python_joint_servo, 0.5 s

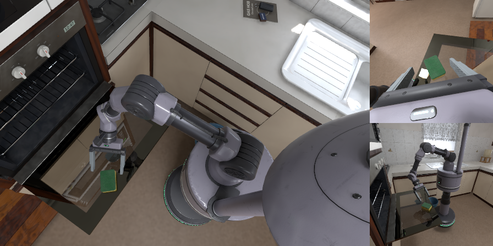R joints -8 67 89 36 66 9, 429 236 872, -33 63 -70, 89 46 0, 110. Torso joints 232. Camera 163 286 1939, 9 -37 -93, -84 -53 13
arm.servo_j([-0.147, 1.175, 1.558, 0.621, 1.154, 0.156])
arm.gripper.move(0.110)
torso.move(0.232)

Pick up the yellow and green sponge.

arm.servo_j([-0.165, 1.239, 1.516, 0.659, 1.123, 0.142])
arm.gripper.move(0.107)
